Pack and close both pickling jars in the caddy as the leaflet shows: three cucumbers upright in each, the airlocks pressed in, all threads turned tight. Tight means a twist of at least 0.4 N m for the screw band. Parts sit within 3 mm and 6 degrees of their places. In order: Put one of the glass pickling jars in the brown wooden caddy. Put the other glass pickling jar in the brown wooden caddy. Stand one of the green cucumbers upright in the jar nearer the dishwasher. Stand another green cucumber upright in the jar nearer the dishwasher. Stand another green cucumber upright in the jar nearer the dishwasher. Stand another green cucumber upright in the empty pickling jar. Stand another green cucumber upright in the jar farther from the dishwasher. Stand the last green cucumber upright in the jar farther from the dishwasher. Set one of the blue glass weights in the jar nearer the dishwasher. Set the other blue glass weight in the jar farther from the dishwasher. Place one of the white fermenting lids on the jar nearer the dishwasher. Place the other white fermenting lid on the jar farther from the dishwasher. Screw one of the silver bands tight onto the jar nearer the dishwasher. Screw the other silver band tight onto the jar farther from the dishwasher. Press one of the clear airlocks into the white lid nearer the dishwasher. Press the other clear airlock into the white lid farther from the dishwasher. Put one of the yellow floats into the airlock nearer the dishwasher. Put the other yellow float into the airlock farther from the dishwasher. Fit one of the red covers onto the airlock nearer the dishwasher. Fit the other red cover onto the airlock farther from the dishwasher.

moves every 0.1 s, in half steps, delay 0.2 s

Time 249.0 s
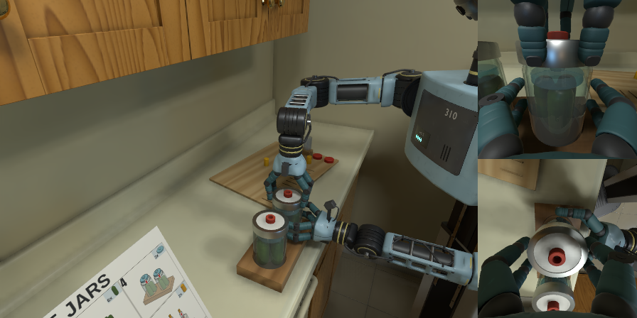C526 R530617422500600500591500459076t520454631i519547632m481546632r481454632e560563493 L531634422413500549549500587096t519557631i519444631m481444631r481556631e644624355

Ri502465495m502466495r502533495
Ri502465495m502466495r502533495
Ri502465495m502466495r502533495
Ri502465495m502466495r502533495
Ri502465495m502466495r502533495
R502500499500504500500i502465495m502466495r502533495
R502500499500512500500i502465495m502466495r502533495
R504500500500518500500i502465495m502466495r502533495
R504500500500522500500i502465495m502466495r502533495
R504500500500524500500i502465495m502466495r502533495
R503500501500524500500i502465495m502466495r502533495
R502500499500520500500i502465495m502466495r502533495
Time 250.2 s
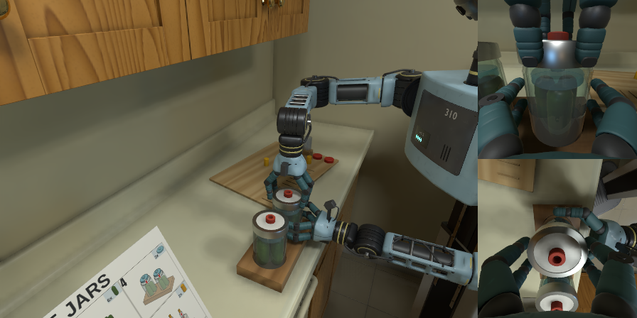C526 R530617422500600500587500451076t519454631i519547632m481546632r481454632e560563493 L531634422413500549549500587096t519557631i519444631m481444631r481556631e644624355

Ri502465495m502466495r502533495
Ri502465495m502466495r502533495
Ri502465495m502466495r502533495
Ri502465495m502466495r502533495
Ri502465495m502466495r502533495
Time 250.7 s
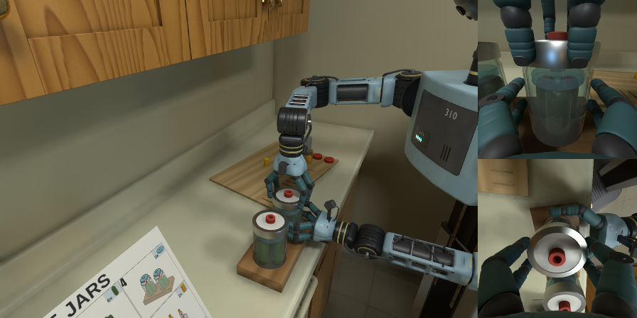C526 R530617422500600500582500442078t519454631i519547631m481547631r481454632e560563493 L531634422413500549549500587096t519557631i519444631m481444631r481556631e644624355

Rt499514500i502477499m502478499r502522499
Rt500503500i500495500m500495500r500505500
Rt500498500i500502500m500502500r500498500
Rt500497500i500503500m500503500r500497500
Rt500493500i500506500m500506500r500494500
Rt499492500i500508500m500508500r500492500
Rt499495500i500505500m500505500r500494500
Ri500501500r500497500
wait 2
